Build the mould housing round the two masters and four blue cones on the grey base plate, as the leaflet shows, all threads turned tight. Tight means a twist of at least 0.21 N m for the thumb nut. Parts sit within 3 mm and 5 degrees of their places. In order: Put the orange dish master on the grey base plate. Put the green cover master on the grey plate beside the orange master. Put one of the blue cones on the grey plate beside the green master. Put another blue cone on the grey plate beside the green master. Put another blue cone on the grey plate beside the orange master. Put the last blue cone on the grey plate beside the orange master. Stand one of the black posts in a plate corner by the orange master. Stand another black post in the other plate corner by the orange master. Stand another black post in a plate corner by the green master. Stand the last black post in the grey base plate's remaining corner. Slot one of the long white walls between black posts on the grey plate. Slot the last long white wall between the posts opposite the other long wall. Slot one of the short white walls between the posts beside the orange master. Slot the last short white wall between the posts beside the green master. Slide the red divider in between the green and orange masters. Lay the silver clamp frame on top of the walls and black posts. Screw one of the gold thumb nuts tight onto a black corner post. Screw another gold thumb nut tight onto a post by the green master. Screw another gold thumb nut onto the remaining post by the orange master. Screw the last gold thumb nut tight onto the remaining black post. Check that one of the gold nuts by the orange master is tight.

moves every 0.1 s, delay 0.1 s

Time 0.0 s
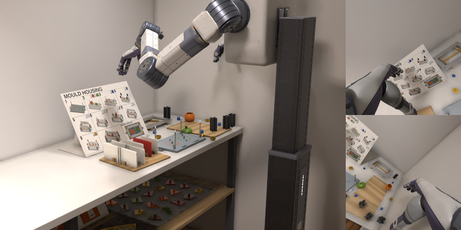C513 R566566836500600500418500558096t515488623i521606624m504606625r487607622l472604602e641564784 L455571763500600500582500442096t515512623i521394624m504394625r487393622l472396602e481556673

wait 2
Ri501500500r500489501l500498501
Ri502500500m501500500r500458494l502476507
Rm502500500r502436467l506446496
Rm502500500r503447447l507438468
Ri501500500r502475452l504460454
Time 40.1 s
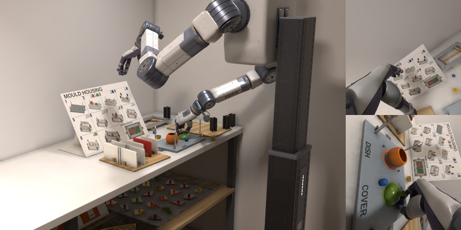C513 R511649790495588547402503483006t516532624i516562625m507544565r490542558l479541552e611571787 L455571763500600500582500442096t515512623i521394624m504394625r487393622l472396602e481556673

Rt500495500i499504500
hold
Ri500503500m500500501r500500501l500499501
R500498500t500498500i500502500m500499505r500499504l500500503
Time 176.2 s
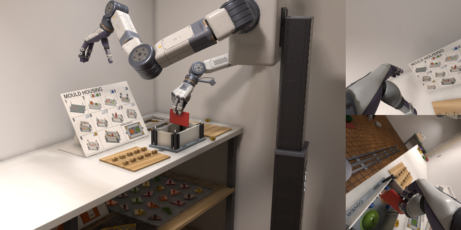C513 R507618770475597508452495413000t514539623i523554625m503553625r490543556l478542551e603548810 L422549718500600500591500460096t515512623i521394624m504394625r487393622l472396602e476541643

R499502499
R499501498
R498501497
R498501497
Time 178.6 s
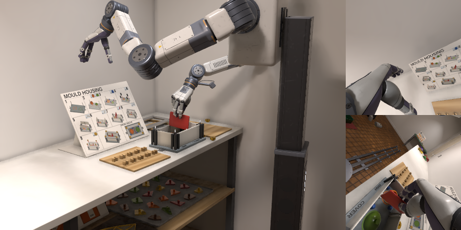C513 R507621769477597506452494412000t513538624i524554625m503552625r490543556l478542551e601550809 L422549718500600500591500460096t515512623i521394624m504394625r487393622l472396602e476541643

R499501501500500499500
R500501501500502499500t501520492i497489496
R500500501499503499500
R501500501499503499500
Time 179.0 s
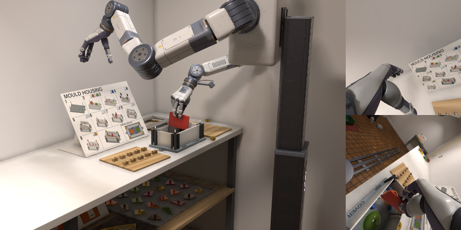C513 R507621769478597506452494413000t513538624i524553625m503552625r490543556l478542551e601550809 L422549718500600500591500460096t515512623i521394624m504394625r487393622l472396602e476541643

R500501501
hold
R499500500499499499500
R499501500
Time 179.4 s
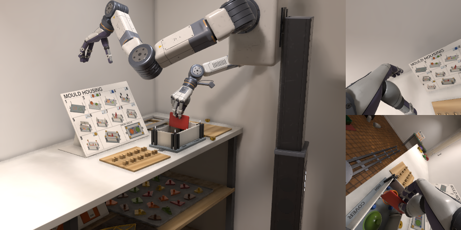C513 R507621769480598505450494414000t513538624i523553625m503552625r490543556l478542551e601550809 L422549718500600500591500460096t515512623i521394624m504394625r487393622l472396602e476541643

R498504501499499498500
R498505501
R497505502499500499500
R498505501499500499500
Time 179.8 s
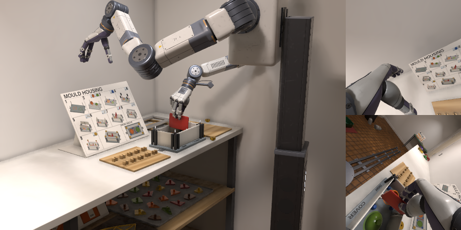C513 R506623770482598503451494413000t513538624i523553625m503552625r490543556l478542551e599552809 L422549718500600500591500460096t515512623i521394624m504394625r487393622l472396602e476541643

hold
R500501500
Ri498488494m502489494
hold
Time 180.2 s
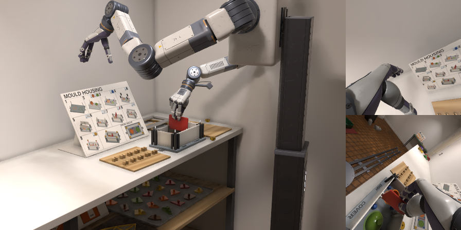C513 R506624770482598503451494413000t513538624i523553625m503552625r490543556l478542551e599552808 L422549718500600500591500460096t515512623i521394624m504394625r487393622l472396602e476541643

R500504500
R500514500m501490496
R501524499
R501526500
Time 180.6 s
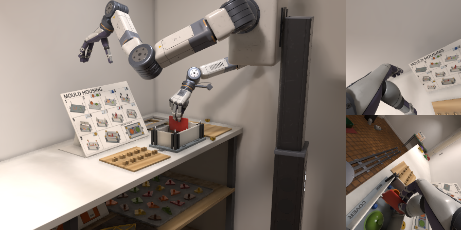C513 R506628770482598503451493413000t514538624i525553625m507552625r490543556l478542551e598555806 L422549718500600500591500460096t515512623i521394624m504394625r487393622l472396602e476541643

R500523500i496488495m498492496
R501518500
R501512500
R501506500t501520492m499491495
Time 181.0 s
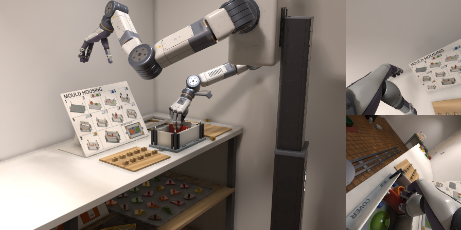C513 R506637770482598503451493413000t514538624i524553625m506552626r490543556l478542551e597558804 L422549718500600500591500460096t515512623i521394624m504394625r487393622l472396602e476541643

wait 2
R500500500t501514495i498492496m500494496
R500499501t500503499i499498499m500498499
Rt500498500i500502500m500501500
Rt500496500i500503500m500503500
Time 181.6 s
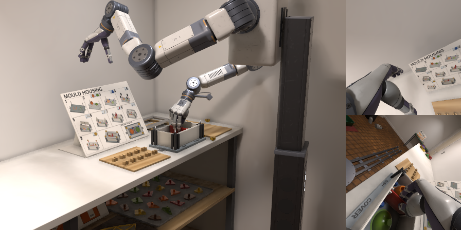C513 R506637770483598503451494413001t514538624i524554625m507553626r490543556l478542551e597558804 L422549718500600500591500460096t515512623i521394624m504394625r487393622l472396602e476541643

Rt500494500i500506500m500508500r500500501l500500501
Rt500494500i500506500m499509499r500499502l500499501
Rt500498500m500506500r500498506l501498505
Rt501500500i500502500m500502500r500499504l500499503
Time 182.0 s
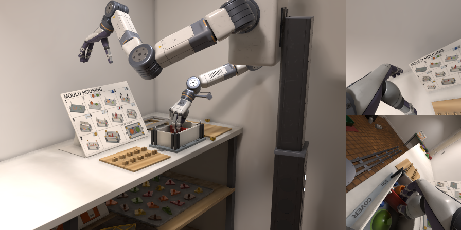C513 R506637770482598503451494413014t514532624i524560625m506561625r490542558l478541552e597558804 L422549718500600500591500460096t515512623i521394624m504394625r487393622l472396602e476541643

R500498499l501498504
R500489499r500500502l501498503
R500480500
R500476501r500500502l500500502
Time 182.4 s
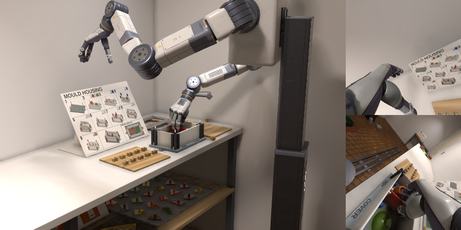C513 R506634770482598503451494413014t515532624i524562625m506562625r490541562l479538557e598556805 L422549718500600500591500460096t515512623i521394624m504394625r487393622l472396602e476541643

R500479500r500500502
R500487500r500500502
Rr500500502l500501501
hold
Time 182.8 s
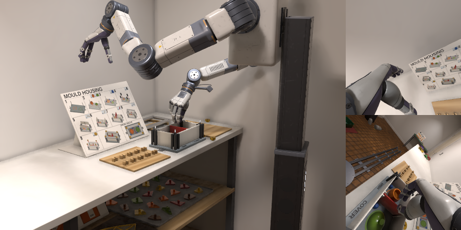C513 R506627770482598503451494413014t515532624i524562625m506562625r490541565l479539559e599554807 L422549718500600500591500460096t515512623i521394624m504394625r487393622l472396602e476541643

Rr500499501
hold
Re502507495
Re506516487
R500500499e509522480
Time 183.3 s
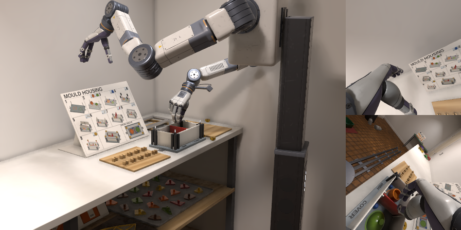C513 R506627770482598503451494413014t515532624i524562625m506562625r490540566l478539559e600557805 L422549718500600500591500460096t515512623i521394624m504394625r487393622l472396602e476542643

Re509524476
Re507524474
R500500500501500500500e505525472
Re503525470
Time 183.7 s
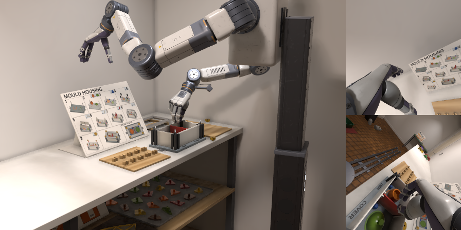C513 R506627770482598503451493413014t515532624i524562625m506562625r490540566l478539559e603567794 L422549718500600500591500460096t515512623i521394624m504394625r487393622l472396602e476541643

Re501524468
Re499522466
R500501500e498516474
Re498507488
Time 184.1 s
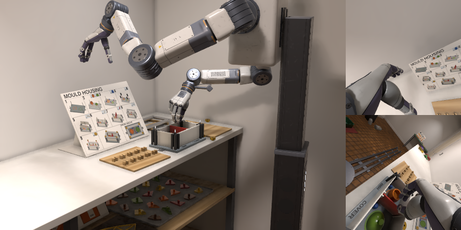C513 R506627770482598503451494413014t515532624i524562625m506562625r490540566l478539559e603575782 L422549718500600500591500460096t515512623i521394624m504394625r487393622l472396602e476541643

hold
hold
hold
R499489504500502500500t500495500i500504500m500504500
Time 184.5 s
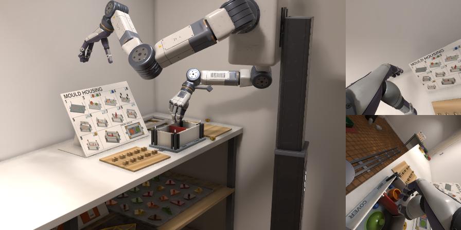C513 R506627770482598503451494413014t515532624i524562625m506562625r490540566l478539559e603576781 L422549718500600500591500460096t515512623i521394624m504394625r487393622l472396602e476541643

R496480509500505499500t500487500i500513500m500513500
R490483523499515499500
R484493537498526498500t500491500
R480499546498532497500
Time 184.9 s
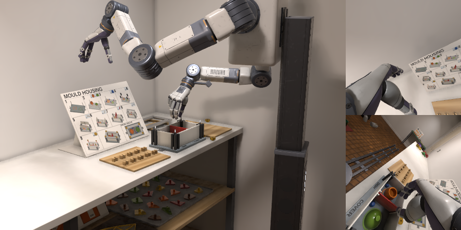C513 R503621777484599505438494422037t515521624i524573625m506573625r490540566l478539559e602575782 L422549718500600500591500460096t515512623i521394624m504394625r487393622l472396602e476541642

R479500548499534497500e486506493
R478500549499535497500
R478500549499535498500
R478499549499534498500
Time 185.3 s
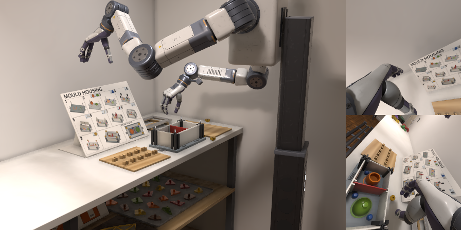C513 R495621797492599508409496460041t515519624i524574625m506575625r490540566l478539559e595577780 L422549718500600500591500460096t515512623i521394624m504394625r487393622l472396602e476541643

R479500549499534497500
R478500550499534497500
R478500550499535497500
R479501549500535497500
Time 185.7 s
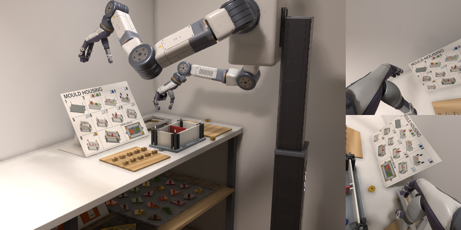C513 R486621817500600507400499508041t515519624i524574625m506575625r490540566l478539559e581577779 L422549718500600500591500460096t515512623i521394624m504394625r487393622l472396602e476541643

R480503546500534497500
R482509539500530498500
R485517532500526498500
R490529522500516498500
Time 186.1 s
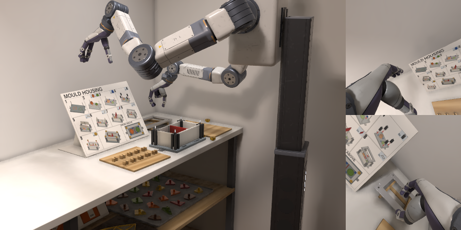C513 R479624835506600503414504551041t515519624i524574625m506575625r490540566l478539559e565573779 L422549718500600500591500460096t515512623i521394624m504394625r487393622l472396602e476541643

R494536514
R498535507501501500500
R500528502
R500516500
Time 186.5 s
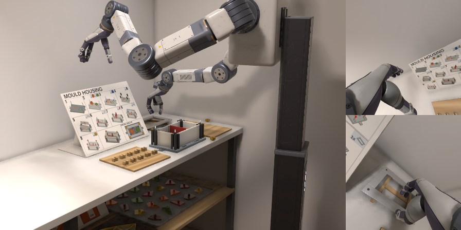C513 R476637840508600502420505559041t515519624i524574625m506575625r490540566l478539559e558569780 L422549718500600500591500460096t515512623i521394624m504394625r487393622l472396602e476541643

R500506499
hold
hold
R502511500
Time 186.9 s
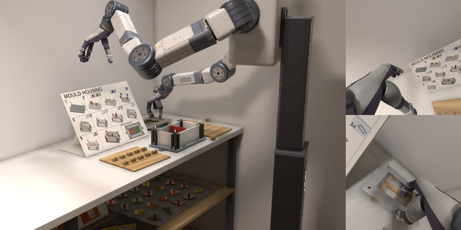C513 R476640840508600503419504559041t515519624i524574625m506575625r490540566l478539559e558569779 L422549718500600500591500460096t515512623i521394624m504394625r487393622l472396602e476541643

R503522500
R503525500
R502521501
R501512501
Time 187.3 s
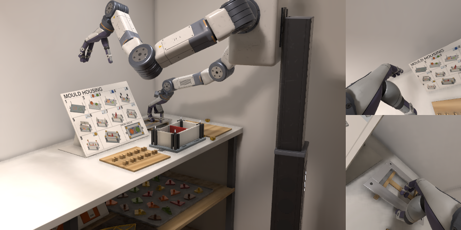C513 R477648840508600503419504559041t515519624i524574625m506575625r490540566l478539559e554567780 L422549718500600500591500460096t515512623i521394624m504394625r487393622l472396602e476541643

R500504500
R500500500
Rt500505500i500496500m500495500
hold
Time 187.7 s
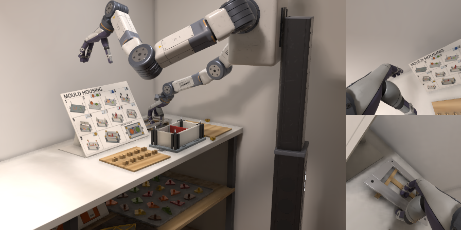C513 R478650840508600503419504559041t515519624i524574625m506575625r490540566l478539559e554567781 L422549718500600500591500460096t515512623i521394624m504394625r487393622l472396602e476541643

Rt500505500i500496500m500495500
Rt500504500i500496500m500495500
Rt500503500i500496500m500495500
Rt500503500i500496500m500495500
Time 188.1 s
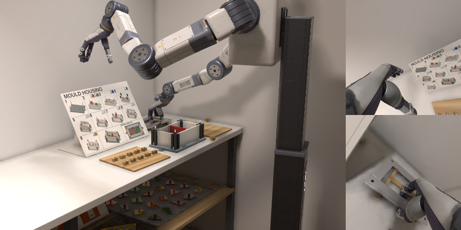C513 R478650840508600503419504559029t515525624i524569625m506568625r490540566l478539559e554567781 L422549718500600500591500460096t515512623i521394624m504394625r487393622l472396602e476541643

Rt500503500i500496500m500497500
Rt500499500i500496500m500500499
Rt500505499i499498499m500496498
Rt501518495i499493498m499490496r500501498l501500498
Rt503531489i498487496m499484494r500500497
Rt503532487i498485495m499483493l501500497
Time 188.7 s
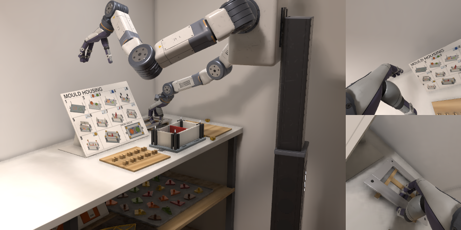C513 R478650840508600503419504559023t515527624i524566625m506565625r490540565l479539558e554567781 L422549718500600500591500460096t515512623i521394624m504394625r487393622l472396602e476541643

Rt504532487i498485495r500500497
Ri498484495m499483493r500500497l500500498
Rl500500498
Rt503531487r500500497l500500498
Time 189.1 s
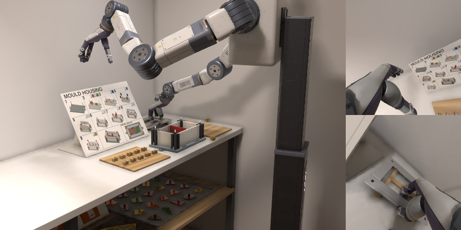C513 R478650840508600503419504559022t515528624i524565625m505565625r490540561l479540555e554567780 L422549718500600500591500460096t515512623i521394624m504394625r487393622l472396602e476541643

hold
Rr500501497l500501498
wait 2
R500500501r500501498l500501498
hold
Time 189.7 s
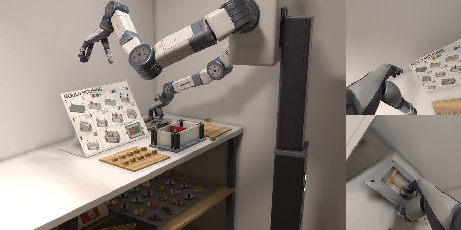C513 R478650840508600503419504559022t515528624i524565625m505565625r490541557l478541552e554567781 L422549718500600500591500460096t515512623i521394624m504394625r487393622l472396602e476541643

hold
R500500501500500500500r499502499l500501499
hold
R500497500
R500490500500500500500
R500484500
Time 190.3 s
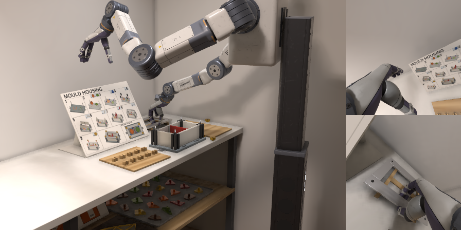C513 R478649841508600503419504559022t515528624i524565625m505565625r490543556l478542551e555567780 L422549718500600500591500460096t515512623i521394624m504394625r487393622l472396602e476541643

R500481500
R500482500
R499482500
R499485500t503529488i497482493m500481491
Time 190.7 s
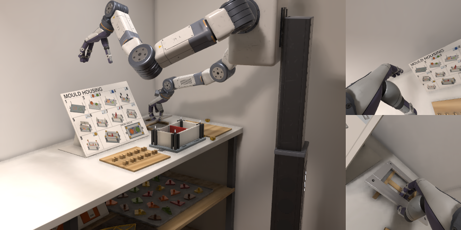C513 R478643841508600503419505559022t515530623i524566626m505566626r490543556l478542551e558569780 L422549718500600500591500460096t515512623i521394624m504394625r487393622l472396602e476541643

R500492500
hold
hold
hold
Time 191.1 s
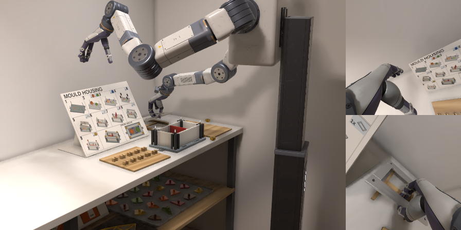C513 R478640841508600503419505559022t514530623i522566625m505566626r490543556l478542551e559570780 L422549718500600500591500460096t515512623i521394624m504394625r487393622l472396602e476541643

R500489500t504532487i499481493m500479490
R500479499501500501500i499480493
R502467498
R507463495t504533486
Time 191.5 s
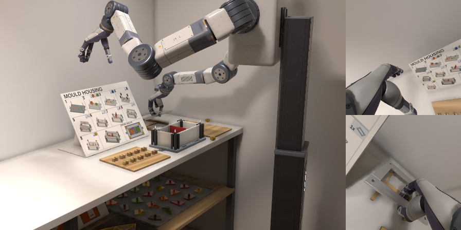C513 R478635841508600503419504559022t514529623i524566625m505566626r490543556l478542551e562571779 L422549718500600500591500460096t515512623i521394624m504394625r487393622l472396602e476541643

R518462489501500501500
R530469481501500502500e536519486
R541480475501499502500
R546490471501499502500
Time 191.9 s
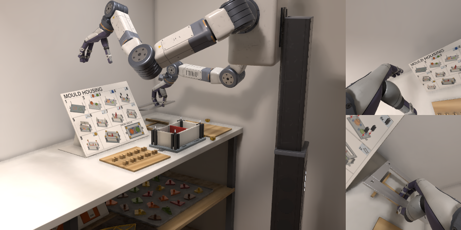C513 R486621835506600505419502559022t514529623i525566625m505566626r490543556l478542551e576578775 L422549718500600500591500460096t515512623i521394624m504394625r487393622l472396602e476541642

R548498469501500502500
R547500467501500502500
R543500464501499502500
R539500459501499502500
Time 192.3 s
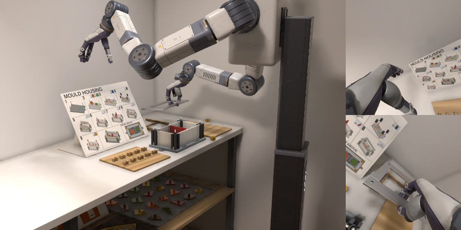C513 R506620822504600506419499558022t514529623i525566625m505566626r490543556l478542551e598584764 L422549718500600500591500460096t515512623i521394624m504394625r487393622l472396602e476541642

R531500454502500502500t506533486
R525500450502500502500e540499471
R517499447501500503500e539495481
R510500445501499502500e532493484
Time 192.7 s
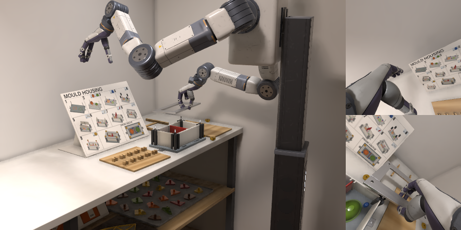C513 R518620803501600509418496558022t514529623i525566625m505566626r490543556l478542551e615583752 L422549718500600500591500460096t515512623i521394624m504394625r487393622l472396602e476542643

R502500444501499502500e522494488
R497500443501499502500e516495493
R495499446501500502500e510497495
R495499448501500502500e506498492
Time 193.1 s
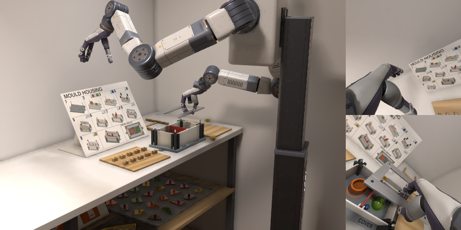C513 R519620780498599510418493557022t515529623i525566625m505566626r490543556l478542551e622581748 L422549718500600500591500460096t515512623i521394624m504394625r487393622l472396602e476541643

R496501455501500502500i496480492m500479489e503499495
R497504463501499502500e502500495
R499508478e502500495
R500511491
